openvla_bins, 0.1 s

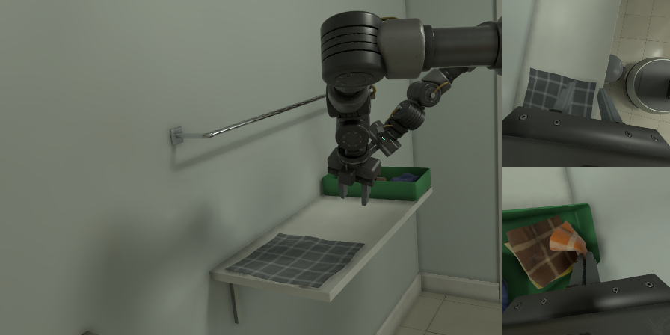R 364 -34 1724, -59 61 53, -62 -76 19, 3. L 245 68 1248, 15 73 67, 83 28 -49, 44. Base. Camera 1339, -12 -97 -23

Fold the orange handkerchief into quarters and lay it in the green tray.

132 131 127 128 129 125 13 128 128 128 128 128 128 102 128 128 128
